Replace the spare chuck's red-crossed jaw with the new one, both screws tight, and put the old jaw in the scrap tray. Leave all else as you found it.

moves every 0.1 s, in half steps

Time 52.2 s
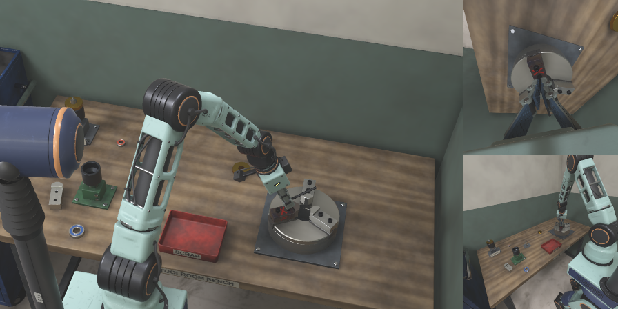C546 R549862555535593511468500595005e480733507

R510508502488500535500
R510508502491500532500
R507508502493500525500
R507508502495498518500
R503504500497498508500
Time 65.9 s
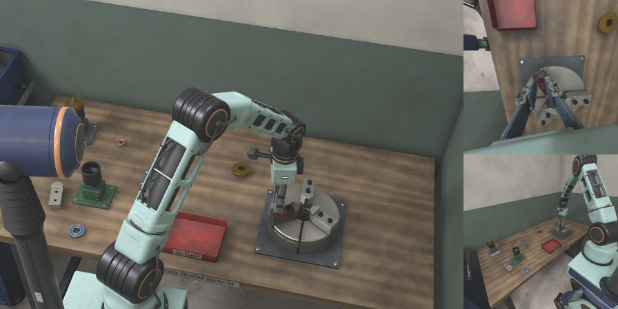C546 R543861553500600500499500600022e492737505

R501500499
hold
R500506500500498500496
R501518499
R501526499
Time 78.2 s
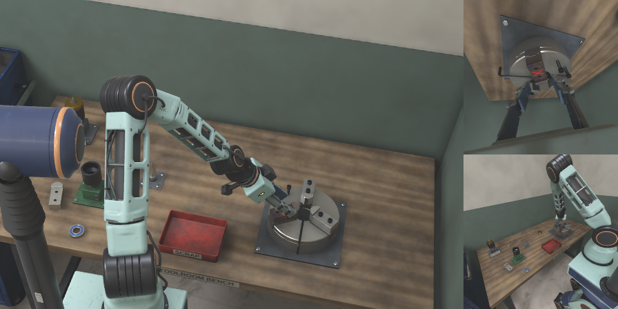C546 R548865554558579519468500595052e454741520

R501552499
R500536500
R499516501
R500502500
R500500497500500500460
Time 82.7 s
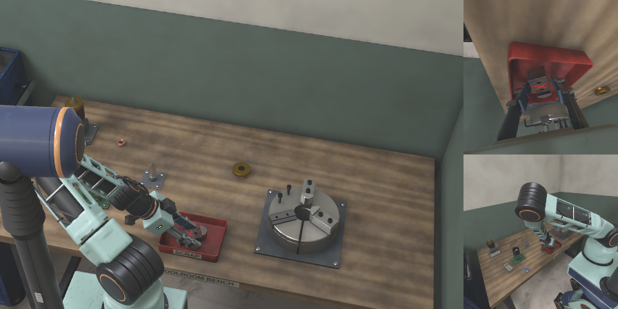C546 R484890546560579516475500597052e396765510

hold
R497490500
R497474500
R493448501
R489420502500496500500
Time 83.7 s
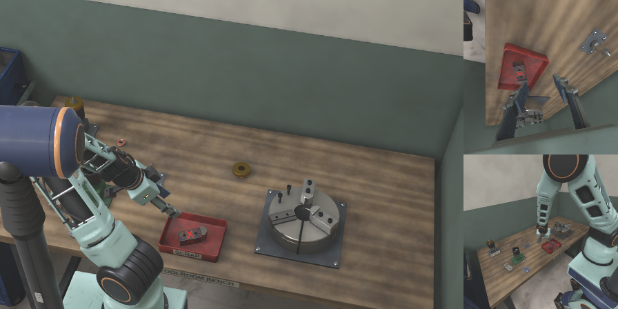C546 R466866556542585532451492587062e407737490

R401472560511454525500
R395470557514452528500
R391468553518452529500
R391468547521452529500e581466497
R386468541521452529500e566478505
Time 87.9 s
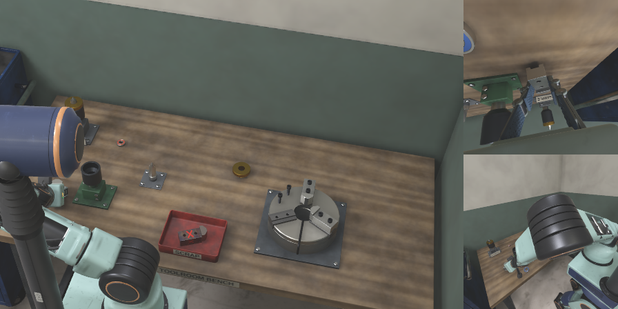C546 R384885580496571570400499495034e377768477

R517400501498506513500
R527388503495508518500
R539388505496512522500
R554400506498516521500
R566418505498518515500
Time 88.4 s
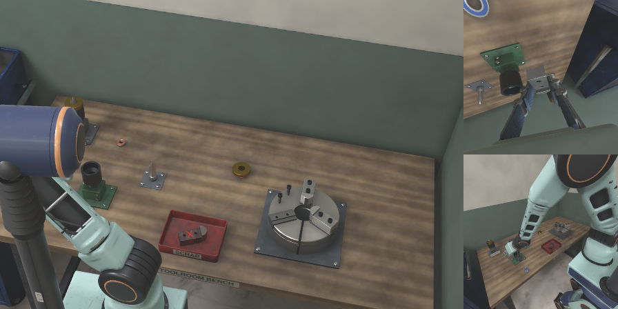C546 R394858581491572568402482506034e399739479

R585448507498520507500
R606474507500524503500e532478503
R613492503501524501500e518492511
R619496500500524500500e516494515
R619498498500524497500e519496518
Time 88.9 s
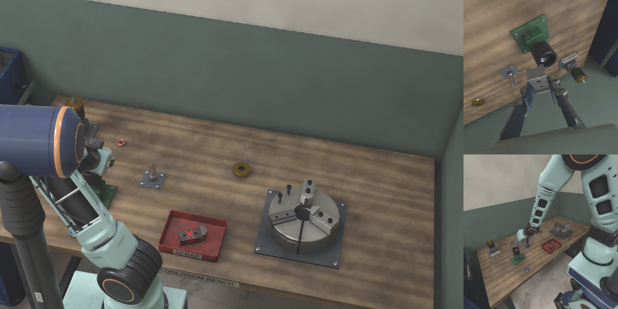C546 R424853582504573568406480527034e410732482

R619500495500524497500e519498521
R619500492500526497500e517500522
R622500489500526497500e518500526
R618500488500524497500e520500528
R618500485499526496500e521502527
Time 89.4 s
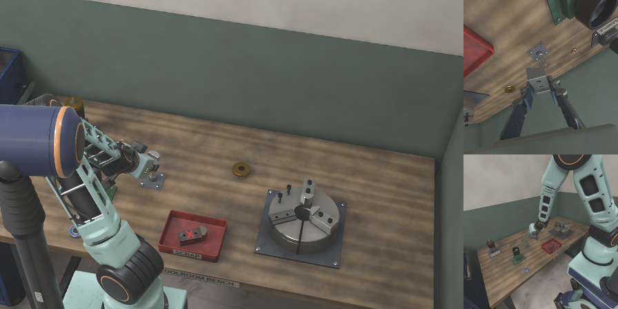C546 R456854580521573565414482548034e416731489

R621500482499526496500e524504530
R619500479499526499500e527504533
R620502475499526499500e528504534
R616500473499524496500e531508534
R615500472499524496500
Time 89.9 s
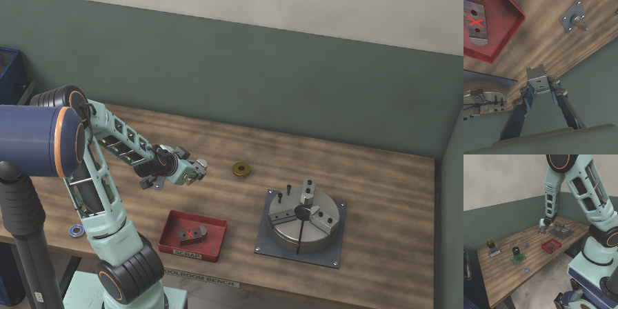C546 R488855574537573557427485567034e424732498

R618498469497526497500
R614500468495528494500
R615500463492530491500
R612500460489530488500
R614500459486530488500
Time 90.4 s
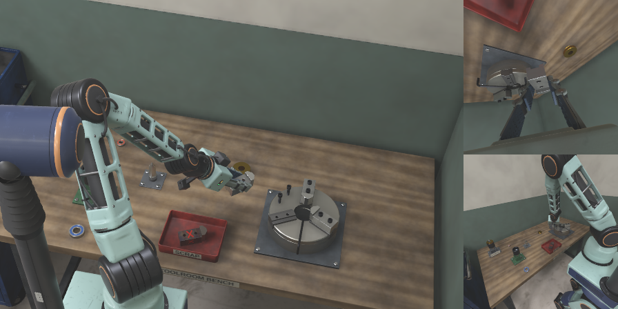C546 R520855565555573539447495585034e432735509

R611500456488530489500
R607500457495528491500
R598506457499524493500
R580514463502518496500
R549518477501512499500
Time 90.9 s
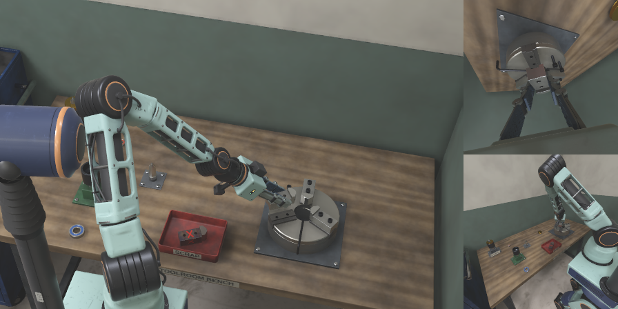C546 R546858554566571523467500594034e441743521

R523516490501506499500
R506508497
hold
hold
R499498499
R499500499
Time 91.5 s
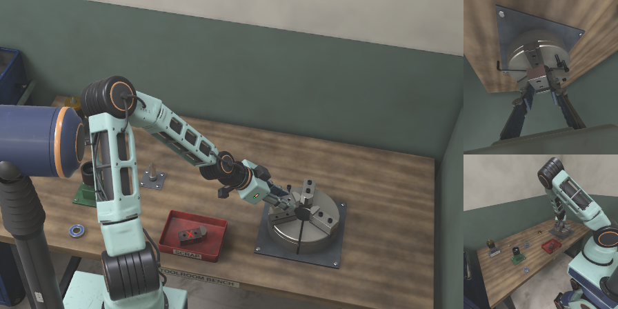C546 R547860554567571523468500595034e443746523

R497510500
R497524500
R499540501e496540531
R499548501e497546535
R497536500
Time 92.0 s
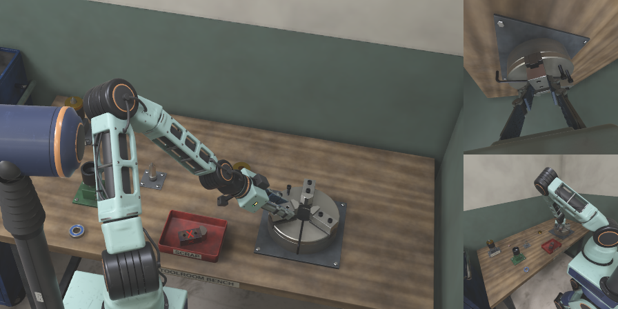C546 R547870554567571522468500595034e442753529

R499518499
R499504499
R499500499500502500500
hold
hold
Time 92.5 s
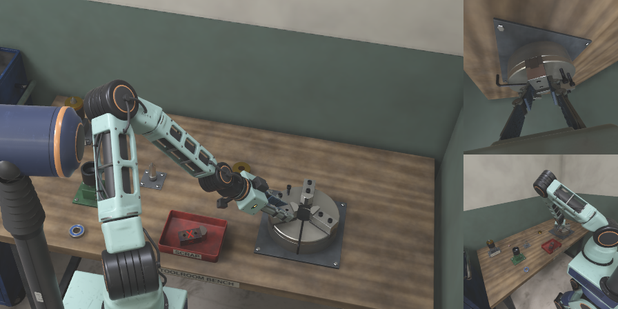C546 R547871554567571522469500595034e442755531

R500500500500500500516
hold
hold
hold
R500498500
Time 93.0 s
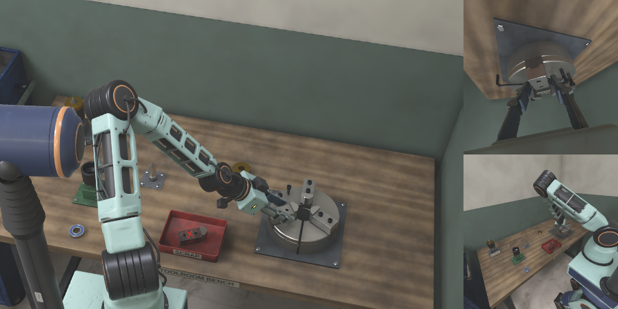C546 R547871554567571522469500595050e442755531

R500486500
R500472500
R499460501498500507500
R498454504496500514500
R498466513492500526500
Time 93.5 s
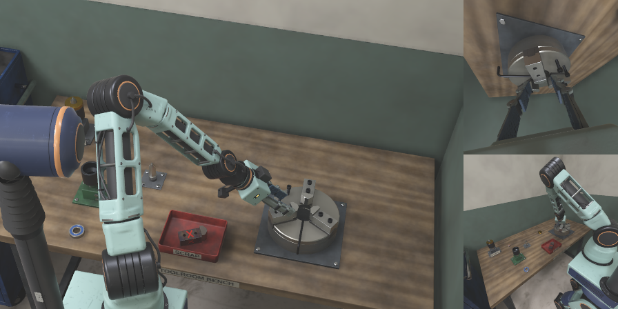C546 R547862554562576520469500595050e446745524

R498484521488500535500
R500492527488500540500
R499494528489500542474
R496496528489500542500e604496463
R493498531488500543500e589516485
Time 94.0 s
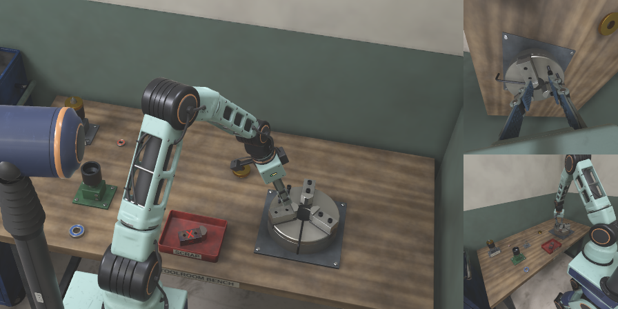C546 R545861561530595509470500595034e477734509

R490502531488500543500e582530499
R494502527489502542500
R495502521491500535500
R495502515493500525500
R497502508498500513500
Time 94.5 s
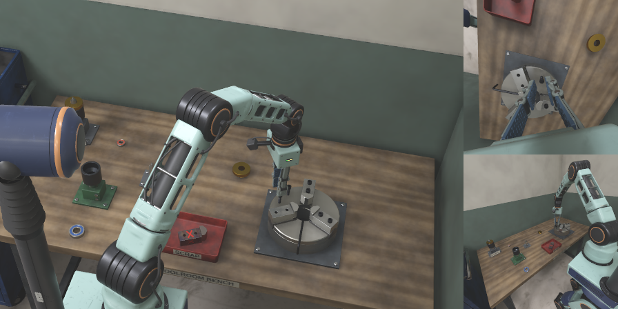C546 R544861567501600500470500596024e494743511

hold
hold
R499516501500500500497
R499532501
R499538501
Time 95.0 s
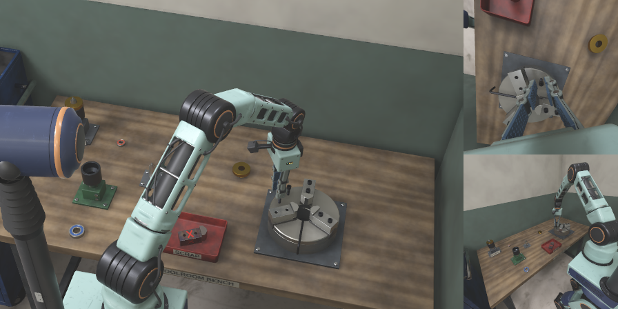C546 R544865568500600500470500595021e495745512

R499530501
R500516500
hold
R500500500
R500500500500502500488
hold
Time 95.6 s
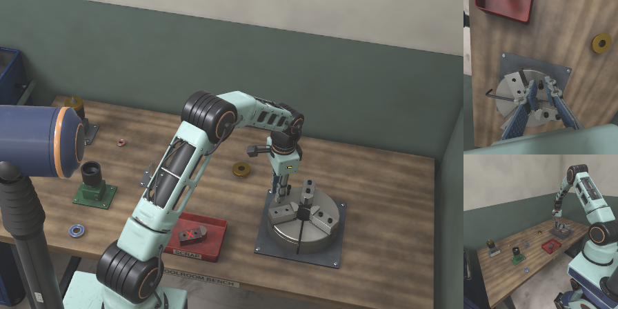C546 R544868568500600500471500596021e496747514

hold
hold
hold
hold
R500484500500498500495
R501468499500494500504
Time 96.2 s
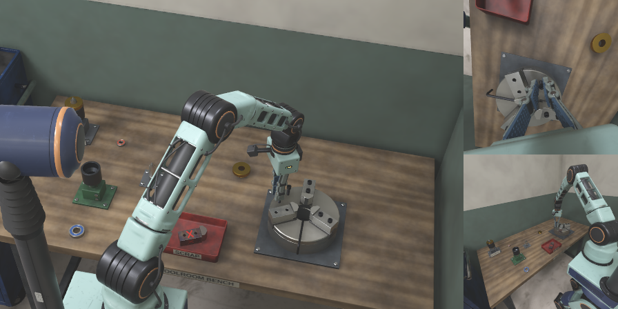C546 R544867568500600500470500596012e496746513

R502456490500486500500
R505454479499476501500
R513466458500468500500
R520486444500466500500
R518496449500470500500
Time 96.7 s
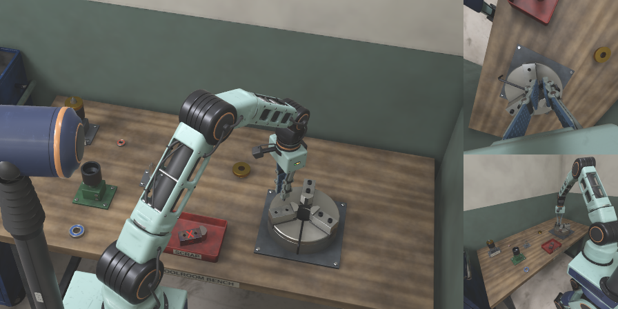C546 R546858560500600500449500586012e496740505

R513498461499478501500
R505498479
hold
hold
hold
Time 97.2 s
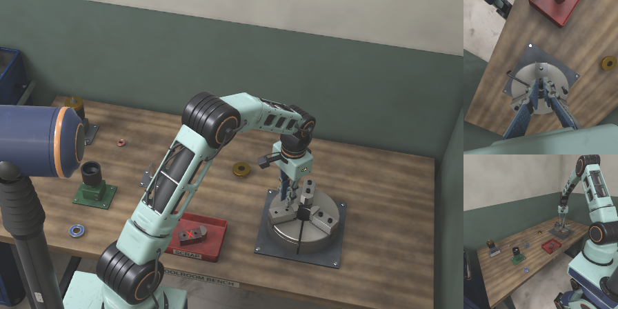C546 R548858554499600500441500581012e497738502

R501508499500498500500
R500514497
R500518497
R500516500500500497500
R501518501
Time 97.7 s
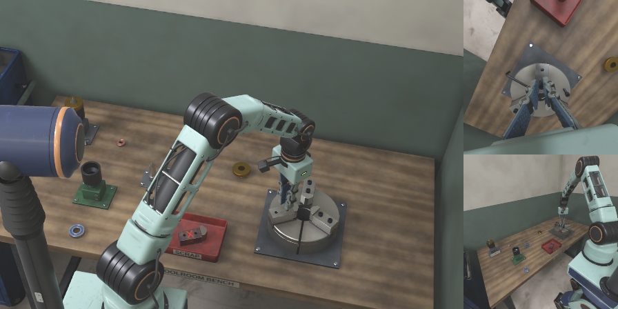C546 R548861554500600500440500580012e498739503

R500520500
R504518502
R507512502
hold
R504500502
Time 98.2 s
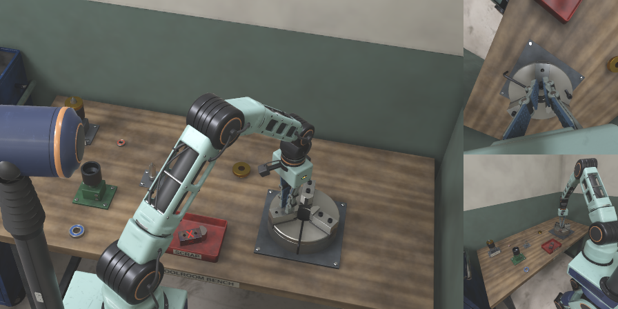C546 R549865554500600500440500580012e499741505

hold
hold
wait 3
R503500500501500501500
hold
hold
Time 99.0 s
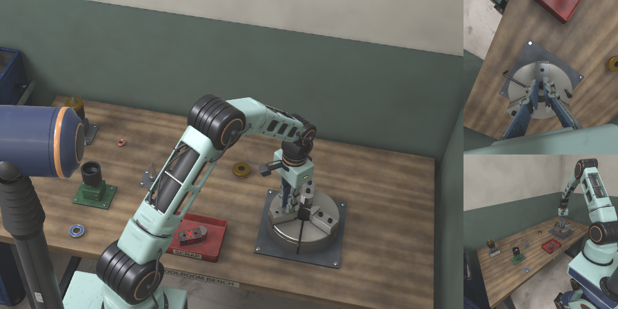C546 R550865554500600500440499580012e500741504

R497502500
R496502498
hold
hold
hold
R497508500
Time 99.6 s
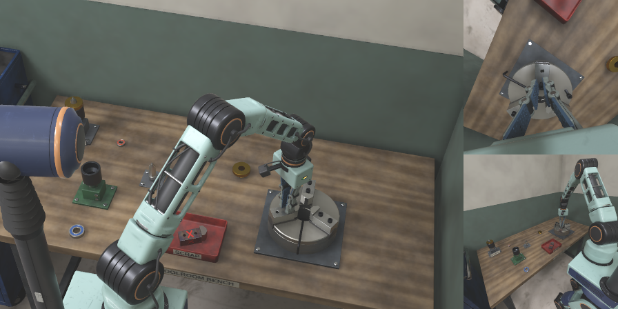C546 R549865554500600500440500580012e500741504

R497512500499506501500
R497510503500536500500
R496508504500566500500
R496508504499580501500
R496508504499578501500
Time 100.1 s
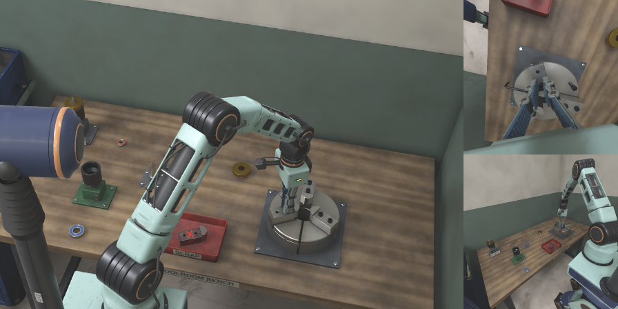C546 R549866555500600500477500597012e497742508

R496504504499550501500
R496502501501520501500
hold
hold
hold
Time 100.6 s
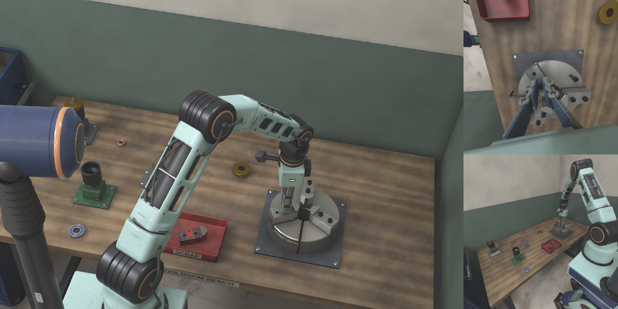C546 R548866555500600500499500600012e495742509

R503498500499466501500
R504496499497430500500
R507496496500416500500
R504498496500424500500
R503502497500452500500
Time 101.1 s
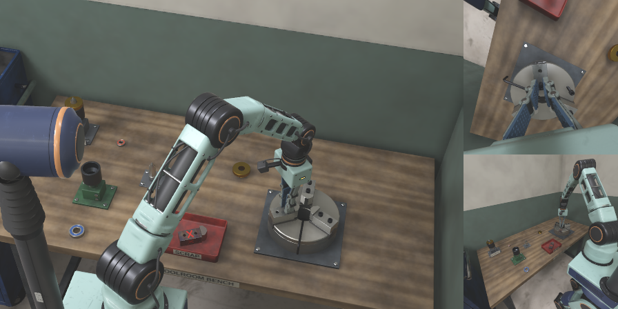C546 R549865554500600500447500585012e499742506

R500506500
R500508500
R500508500
hold
hold
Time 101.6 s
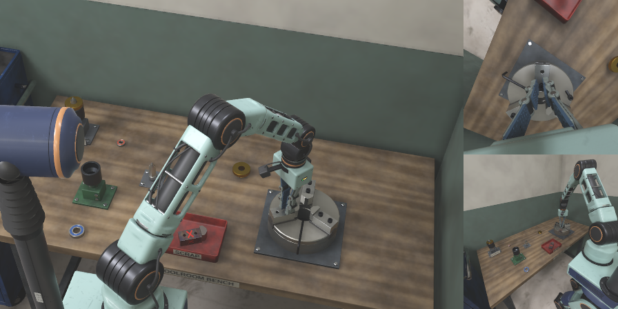C546 R549867554500600500441500581012e500742506

R500504500500508500500
R499504501500520500500
R498504504500542500500
R498504504500562500500
R498504504500572500500
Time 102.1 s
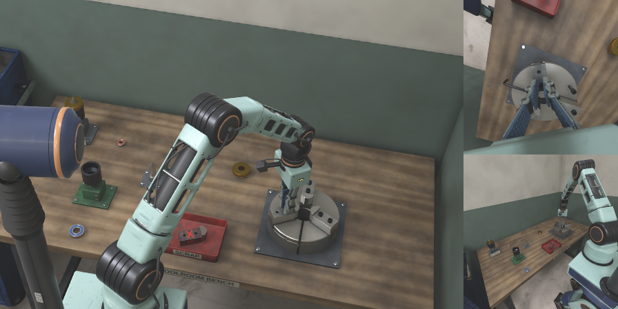C546 R549867555500600500466500594012e498743508

R498504504500570500500
R500500503500546500500
R500496503
hold
hold
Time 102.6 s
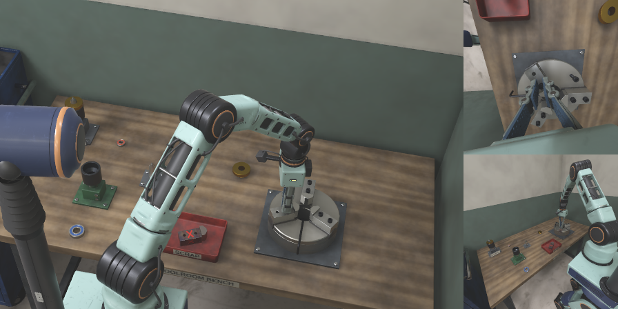C546 R549867555500600499499501600012e495743510

R500498500500500500506
R500500500500500500510
R500500500500500500507
hold
hold
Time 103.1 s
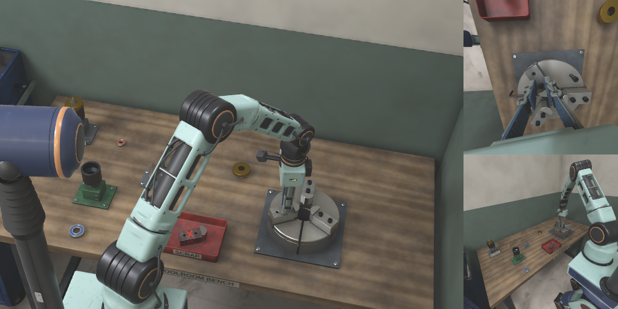C546 R549866555500600499499501600019e496743510

R500498500
R500486503500498500500
R501474510500494500500
R504474529500484500500
R509482551500474500505
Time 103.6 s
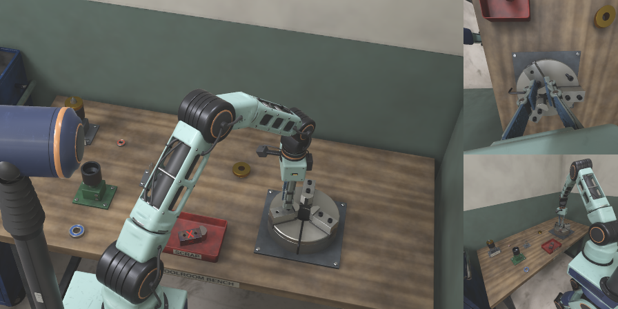C546 R549862558500600500493500600019e495743510

R513494569500468500500
R513500571500468500500
R511502563500472500500
R509502546500478500500
R504500523
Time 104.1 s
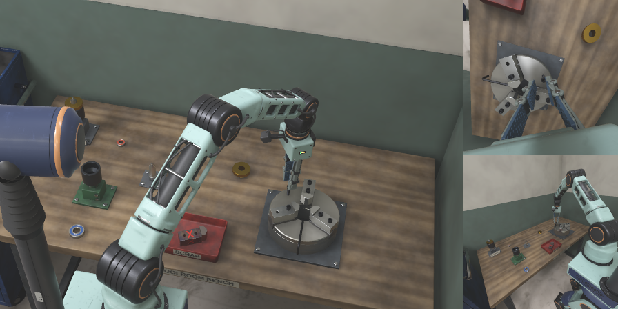C546 R552862575499600499467501594024e499753517

hold
R500500500501500499500
hold
R500502500500500500497
R499514499
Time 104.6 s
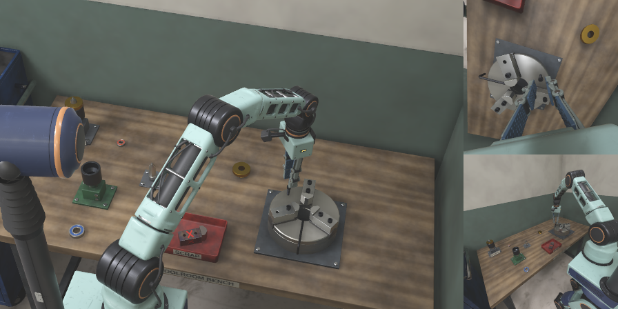C546 R552862576500600499466501594024e499753517

R499528499501500499500
R500534500
R500528500
R500516500
hold
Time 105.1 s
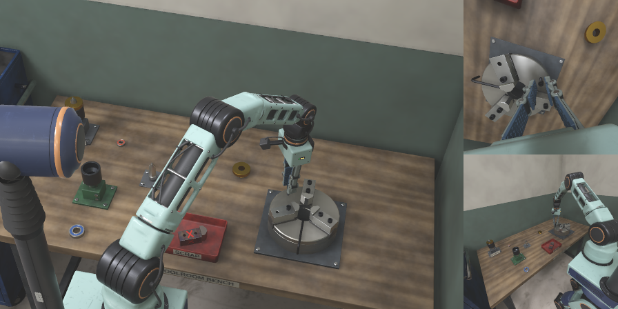C546 R552868576500600500466500594021e500755519

hold
R500500500500500500488
hold
hold
hold
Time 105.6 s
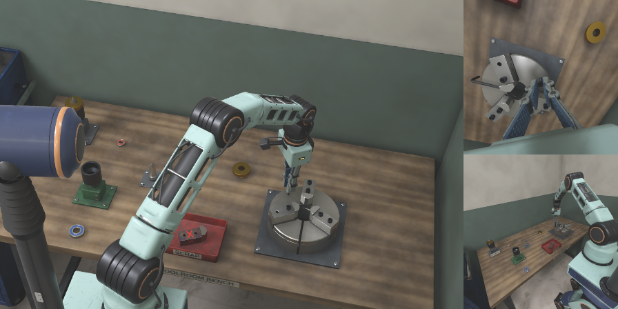C546 R552868575500600500466500594012e500755519

R500500500500500500495
hold
hold
R500500500500500500504
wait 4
R500484500
R499466499500496500500
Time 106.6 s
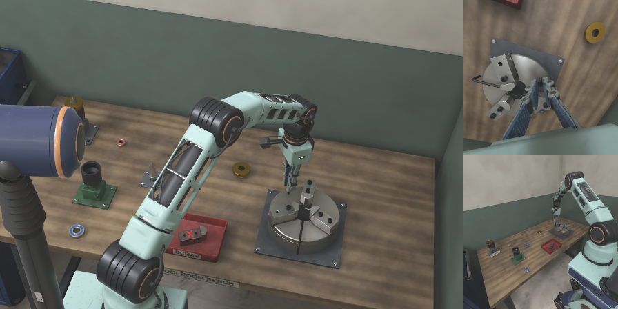C546 R552866576500600500466500594012e500755518

R495454488500490500500
R490454474500484500500
R481470452500480500500
R474486435499478501500
R470496428499478501500
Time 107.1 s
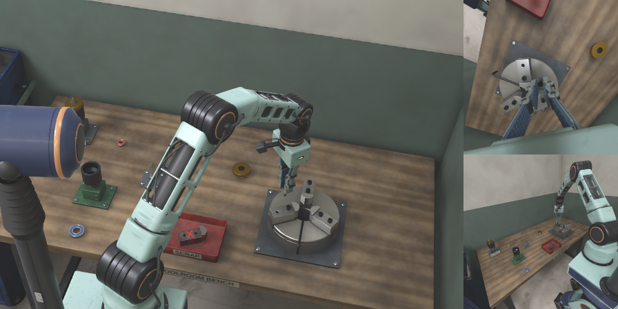C546 R548858564500600500450500587012e496743510

R471498432499478501500
R476498444499482501500
R484498458499488501500
R491500478499494501500
hold
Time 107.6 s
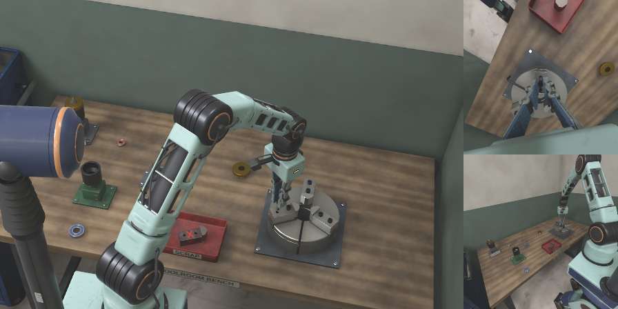C546 R543858553500600500440500580012e493735502

R500500500
hold
R500500500
R500506500
R499514499
R499516499
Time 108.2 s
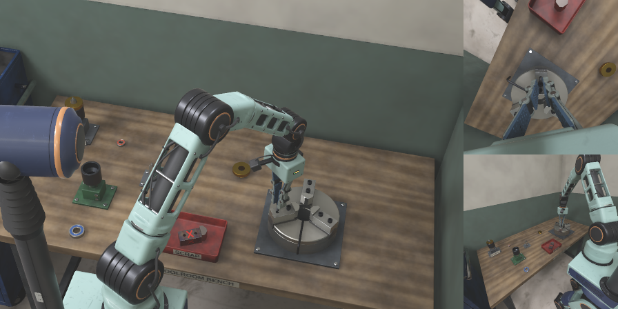C546 R543859553500600500440500580012e494736502

R500518500
R500522500
R500528500e514510504
R500526500501500499500
R500520500501506499500
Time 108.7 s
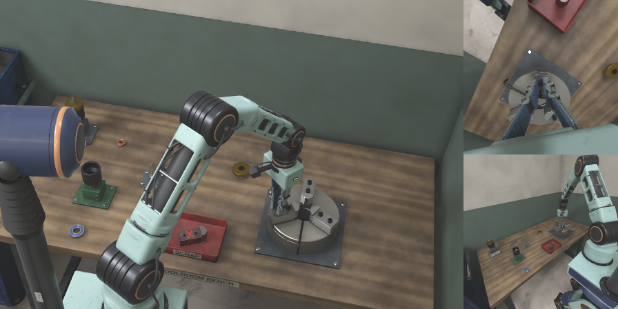C546 R543866552500600500441500580012e496738504

R499510501500534500500
R500504500500566500500
R500504500501580501500
R500502500501578501500
R500500500500550500500
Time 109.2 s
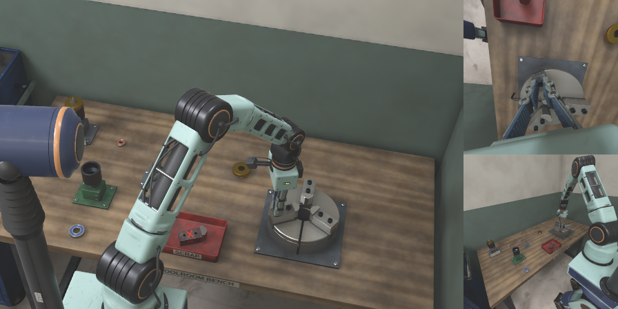C546 R543866553500600501491499600012e493739507

R500496500500518500500
hold
hold
R500498500500500500506
R500500500500500500510
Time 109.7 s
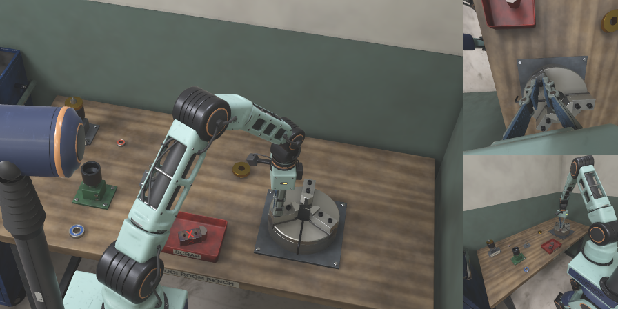C546 R543866553500600501499499600012e492739508

R500500500500500500507
hold
hold
R501498499500500500510
R503486494500492500500
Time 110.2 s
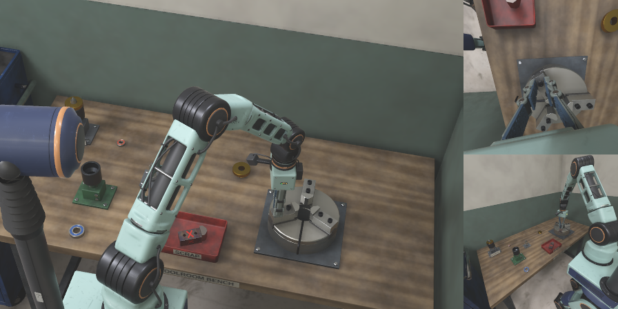C546 R543866553500600501499499600020e492739508

R508474488499476499500
R520478468499448499500
R532490449500422500500
R539498438500408500500
R539506435499402499500
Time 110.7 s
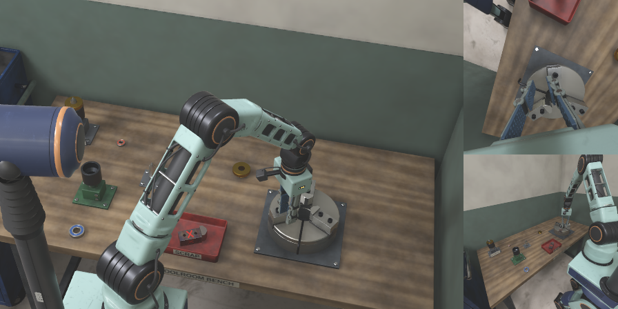C546 R549862543500600501447500585029e497736498

R535522444499402499500
R532534452497404500500
R525538462499420501500
R517530477500446500500
R508516488500472497500
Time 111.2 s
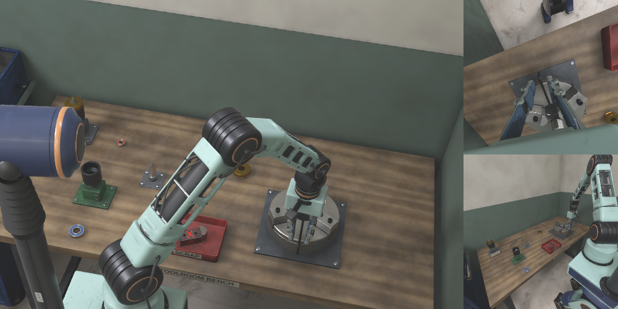C546 R557870531500600500403499524029e508739491

hold
R499500501500498500500
hold
R500500500
R500502500500502500495
